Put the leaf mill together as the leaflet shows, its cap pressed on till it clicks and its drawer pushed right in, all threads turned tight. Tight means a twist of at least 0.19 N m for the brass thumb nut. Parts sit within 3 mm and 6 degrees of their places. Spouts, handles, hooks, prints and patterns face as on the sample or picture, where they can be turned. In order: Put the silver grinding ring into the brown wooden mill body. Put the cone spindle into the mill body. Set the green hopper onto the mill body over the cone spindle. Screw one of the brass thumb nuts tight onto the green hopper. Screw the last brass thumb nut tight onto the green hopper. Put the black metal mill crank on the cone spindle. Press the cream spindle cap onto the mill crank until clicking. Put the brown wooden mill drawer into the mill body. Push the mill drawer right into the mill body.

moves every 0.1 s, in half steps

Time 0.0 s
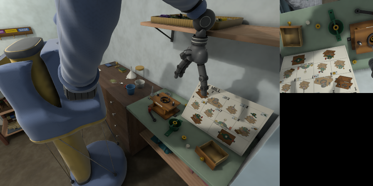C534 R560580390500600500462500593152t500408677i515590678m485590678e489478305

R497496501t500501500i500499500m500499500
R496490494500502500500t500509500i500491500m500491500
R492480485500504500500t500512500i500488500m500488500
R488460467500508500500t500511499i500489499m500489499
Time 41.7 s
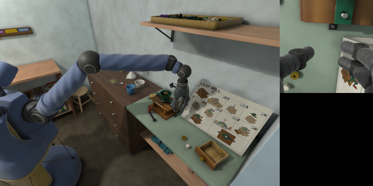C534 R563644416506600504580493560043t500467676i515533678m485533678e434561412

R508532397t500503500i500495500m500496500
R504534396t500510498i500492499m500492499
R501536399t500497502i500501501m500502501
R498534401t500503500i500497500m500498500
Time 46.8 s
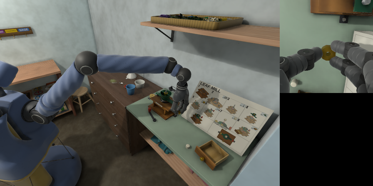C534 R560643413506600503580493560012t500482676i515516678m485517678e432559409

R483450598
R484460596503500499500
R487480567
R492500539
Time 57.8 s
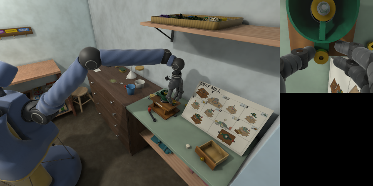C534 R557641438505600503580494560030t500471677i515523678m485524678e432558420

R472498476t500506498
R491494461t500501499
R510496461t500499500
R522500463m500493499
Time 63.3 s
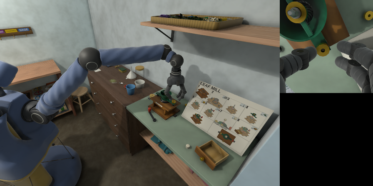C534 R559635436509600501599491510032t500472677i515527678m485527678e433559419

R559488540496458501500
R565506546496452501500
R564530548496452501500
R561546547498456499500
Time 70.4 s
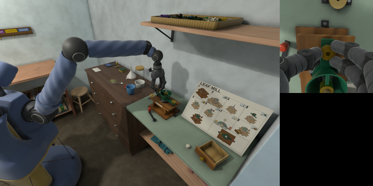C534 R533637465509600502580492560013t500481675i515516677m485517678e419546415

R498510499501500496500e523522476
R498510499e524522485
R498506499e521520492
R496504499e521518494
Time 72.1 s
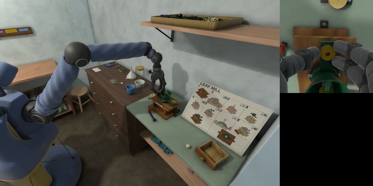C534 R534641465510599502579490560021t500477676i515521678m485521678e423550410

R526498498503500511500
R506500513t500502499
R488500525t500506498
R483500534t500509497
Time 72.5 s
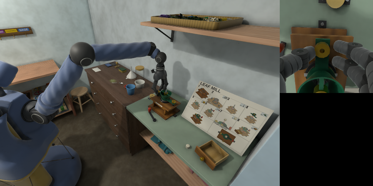C534 R536640466505600503580494560029t500470678i515521678m485521678e425552416

R479500525t500511497
R471500499t500513496
R475496473t500511497
R489494463t500505499
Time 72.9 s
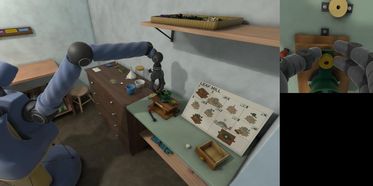C534 R531641468505600503580494560019t500482674i515521678m485525679e424551412

R506496462t500497501i500501500m500497499
R517498466t500495502m500493498
R525498481m500493497
R530498504i500493498m500497499
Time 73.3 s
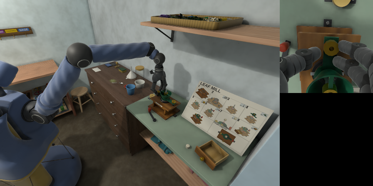C534 R535641462505600504580494560023t500479676i515527679m485522678e425552411

R519498521t500499500i500493498m500500499
R497498528t500498500i500498499m500502500
R484496531m500502501
R481496538t500504499i500501501
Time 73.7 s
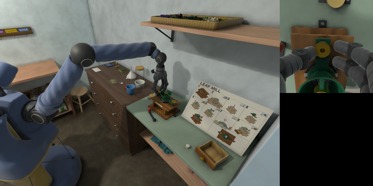C534 R536641465504600503580494560027t500472677i515521677m485522677e426552416

R479498527t500508498
R470500501t500511498e493496477
R473498472t500509498e491494463
R488494460t500502500e498500472
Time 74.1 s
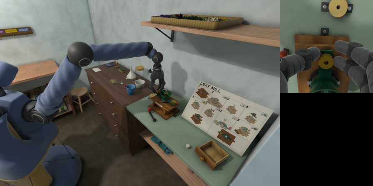C534 R531641468505600503580494560022t500479676i515523678m485525679e424551412

R508494463t500498500m500498499e509508492
R519496466t500497501m500494498e515514507
R525498481i500499499m500494498e520516523
R528498503i500494498m500498499
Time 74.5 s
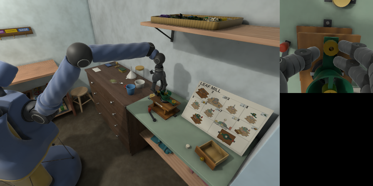C534 R535641462505600504580494560026t500477676i515527679m485523678e424551411

R519498521t500499500i500494498
R498496527i500498500m500501501
R484496531
R481498538i500501500
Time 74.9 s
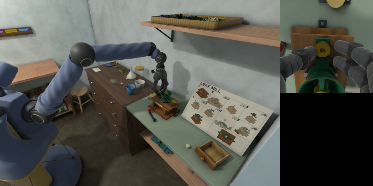C534 R536641466505600503580494560030t500470677i515523678m485523678e426552416

R479500525t500507498
R471498499t500510498
R473496474t500508498
R487494462t500502500
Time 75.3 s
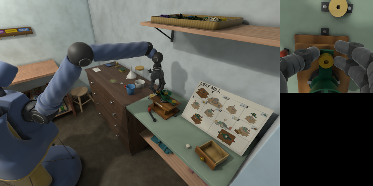C534 R531641468505600503580494560024t500478676i515523678m485526679e424551411

R508496463t500498501
R519498466m500494498
R527498481t500498500i500499500m500495498
R530498504i500494499m500499499
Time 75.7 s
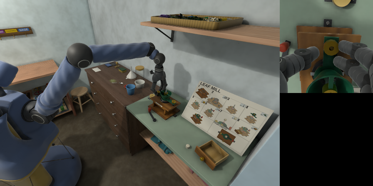C534 R535641462505600504580494560027t500476677i515528679m485523678e425552411

R518498523i500493499
R497496528i500498500
R482494530
R480496536
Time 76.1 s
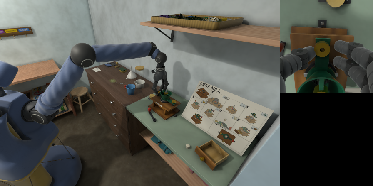C534 R536641466505600503580494560031t500470677i515523678m485523678e426553415

R477498526t500507499e501500504
R471498499t500509498e492494479
R473496472e493496464
R490494461t500501500i500501500e500504473
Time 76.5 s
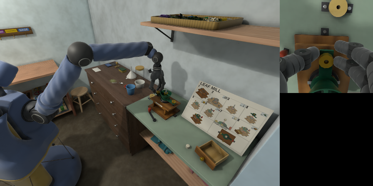C534 R531641468505600503580494560025t500477676i515523678m485526678e424551411

R502496469t500498501m500498500e507508492
Rm500494499e508508502
Rm500493499
Rt500499500m500493499
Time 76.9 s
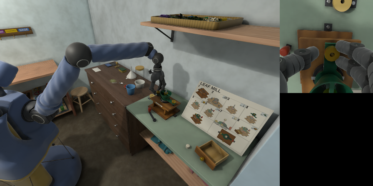C534 R532641464505600504580494560028t500476677i515525678m485528679e423551409

Ri500498500m500492499
R503498490m500492498
R513498479m500491498
R523498482i500495499m500492498
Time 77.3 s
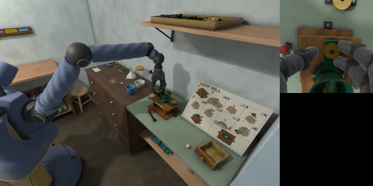C534 R533641463505600504580494560028t500475677i515528679m485524678e424551410

R528498503i500492498m500499500
R519500521i500492498m500503501
R497498528i500497499m500504501
R482494530i500501500m500503500
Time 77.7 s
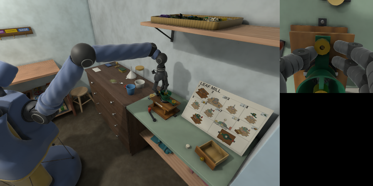C534 R537641465504600503580495560027t500472677i515521678m485522678e426553415

R480494536m500502500
R479498525t500506499
R471498499t500508498
R473496472t500507498
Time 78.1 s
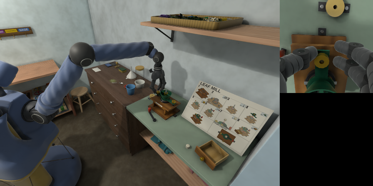C534 R532642469505600503580494560026t500474677i515523678m485523678e425552413

R490494461t500502499
R508496463t500499500
R519498466m500493498
R527498481m500494498
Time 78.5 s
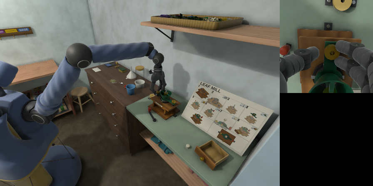C534 R533641464505600504579494561027t500476676i515526678m485525678e424552409

R534498500m500498500
R522498516
R498496527m500501500
R482494530e501500515
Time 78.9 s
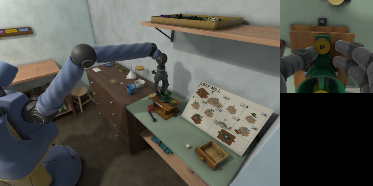C534 R537642465505600503580494560028t500473677i515524678m485523678e427553415

R478494537
R471496531
R463498509t500507498
R474498477t500506499
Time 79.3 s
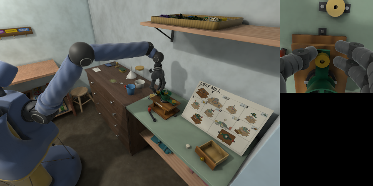C534 R532641470505600503580494560027t500474676i515524678m485524678e424551414

R492496460t500502500
R508496461t500500501
R519498466t500499500m500494499
R525498481t500499500m500493499
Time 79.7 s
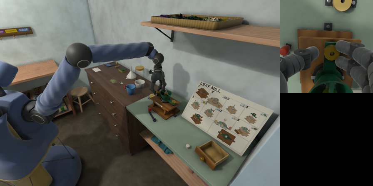C534 R533641464505600504579494560028t500476677i515526679m485526678e424551410

R532498500m500496500
R522498518i500496499m500499500
R499496529m500501500
R481494519501492498500
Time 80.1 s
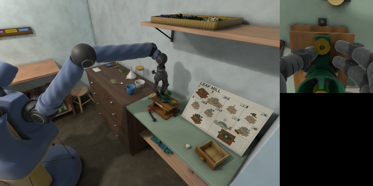C534 R537642465505600503580494560028t500473677i515524678m485523678e427553415

R474494502503474497500
R479494493503456497500t500503499
R489494490503442497500t500503499e488490492
R496498494503436499500t500501500e492492506
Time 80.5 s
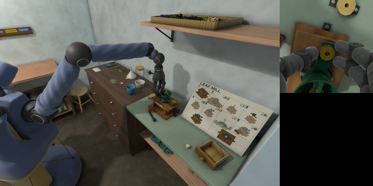C534 R534641465505600506563492577026t500475676i515523678m485523678e423550411

R499498496504442499500
R501498496503458499500
hold
R496496499
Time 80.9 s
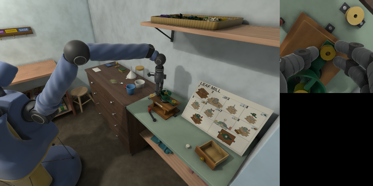C534 R534642465503600509531491595026t500475677i515523678m485523678e421548412

R496496499502500501500
hold
hold
Rt500502500m500499500
Rt500506498i500496499m500495499
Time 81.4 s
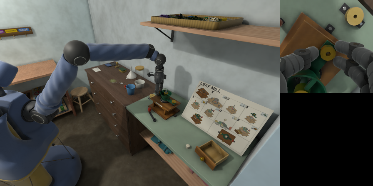C534 R534641465503600509531490595025t500476677i515523678m485523678e421549411

R496496499t500505500i500496500m500495500
Rt500504500m500496500
Rt500498501i500497501m500501501
Ri500496500m500501500
Ri500495500
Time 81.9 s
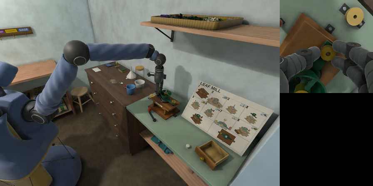C534 R534641465503600509531490595019t500478677i515518678m485521678e421549411

Rt500508497i500495498m500494498
Rt500520492i500487494m500485494
Rt500528487i500480491m500478491
Rt500521491i500484494m500484494
R498494499499502497500t500523489i500482492m500482493
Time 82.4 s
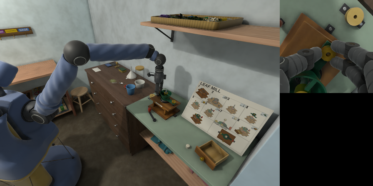C534 R534642465503600509531490594013t500482676i515517677m485518677e421549411

R498494499499516497500t500526487i500479491m500480492
R498494499500532500500t500529485i500477489m500477490
R498494499502544501500t500526487i500479491m500479491
R496494499500552500500t500527486e516516490
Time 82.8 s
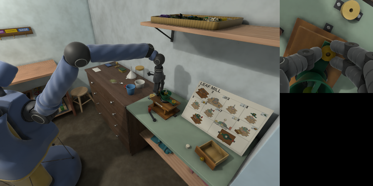C534 R534642465505600508553490584012t500482675i515515677m485517677e422550409

R496494499500556500500t500528485m500477490
R498494499500558500500i500479490
R499494497501556498500i500479491
R499494497501556498500
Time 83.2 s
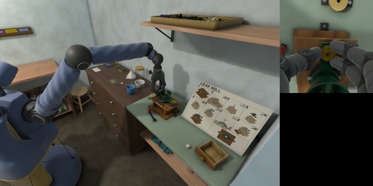C534 R533642465508600506579490561012t500482675i515515677m485518677e424552406

R499494497500552500500e518518504
R499494497500544500500
R499494497500530500500
hold
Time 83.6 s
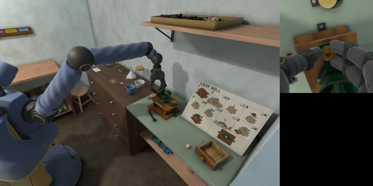C534 R533642465509600503593490536012t500482675i515515677m485518677e426554405

hold
Rt500522490i500485494m500481493
Rt500508497i500495498m500493498
Rt500499500i500501500m500501500
Rt500498500i500502500m500502500
Rt500497500i500503500m500503500
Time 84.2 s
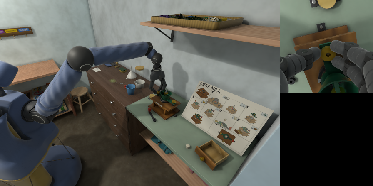C534 R533642466509600503593490535017t500479676i515516677m485521678e426554405

Rt500497500i500505500m500503500
Rt500495500i500509500m500504499
Ri500511501m500503500
Ri500511501
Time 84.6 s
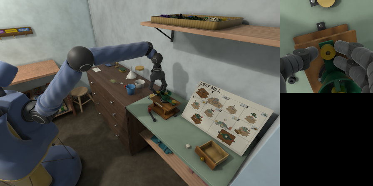C534 R534641465509600503594490534028t500474676i515524677m485525678e426554405

Ri500507501
R496494499t500500501i500501501
R494478500500496500500i500498501
R490462497500488500500t500498500i500498500m500502500
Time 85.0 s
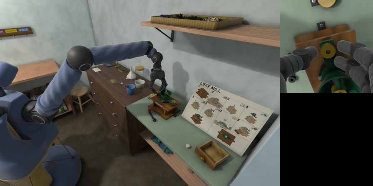C534 R533640465509600503593490535030t500474677i515527678m485525678e426553406

R477464486498464499500e475476511
R467474472496442501500m500501500e474480489
R460486466496428501500e481488475
R463496465497424503500e491498470
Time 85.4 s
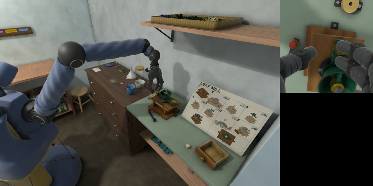C534 R526635460508600504569492572032t500472676i515526678m485527678e419548403

R469506467497424503500e495502475
R474510469497424503500e500504479
R476512469497424503500e502504482
R475516467497422503500e505508478
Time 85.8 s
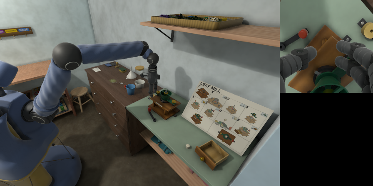C534 R522638454504600505526494596032t500472676i515526678m485527678e417548396

R479526462499422502500e504512474
R480538458501424503500e510520468
R482550450501424503500e515526459
R486558451501428503500e524538451
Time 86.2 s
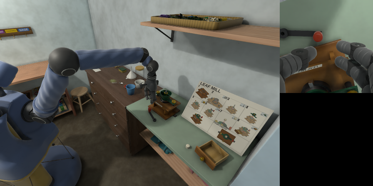C534 R517648443499600506463494593032t500472676i515526678m485527678e417551387

R491558463500446500500e528538459
R492552479500468500500
R495526490
R496506499500496500500
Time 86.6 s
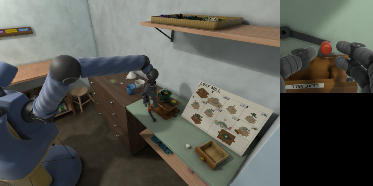C534 R516657439497600506445494583032t500472676i515526678m485527678e419556380

hold
hold
R499500497t500503500i500498500m500497500
R499506497t500505499i500496499m500496499
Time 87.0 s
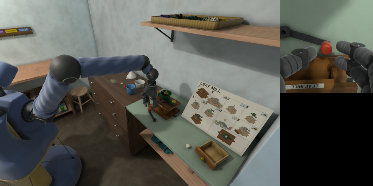C534 R516657439497600506445494583030t500473676i515525678m485525678e420556380

R498514499t500502500i500498500m500498500
R498520499t500505499i500495499m500495499
R498524499t500512496i500490497m500490497
R498522499t500502500i500498500m500498500
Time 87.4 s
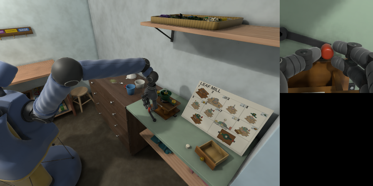C534 R517662439497600506444494583018t500480675i515520677m485520677e421558378

R498516499t500495502i500504501m500504501
R496508499t500492503i500507502m500507502
R496502499i500504501m500504501
R498498499t500499500
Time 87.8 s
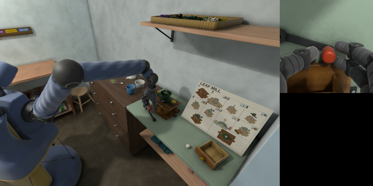C534 R516665439497600506445494583026t500475677i515524678m485524678e422560377

hold
Rt500505500i500495500m500495500
hold
Rt500505500i500495500m500495500
Rt500505500i500495500m500495500
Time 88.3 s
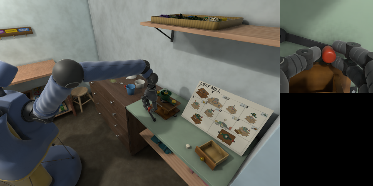C534 R516665439497600506445494583016t500480676i515519678m485519678e422560377

Rt500505500i500495500m500495500
Rt500500501i500495500m500495500
Rt500506497i500496498m500495498
Rt500518491i500487494m500487494
Rt500529485i500480490m500479490
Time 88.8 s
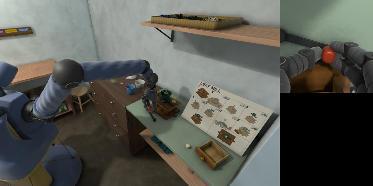C534 R516665439497600506445494583010t500483676i515515677m485516678e422560377

Rt500531484i500478490m500477489
Ri500478490m500477489
hold
hold
R499474497500504500500
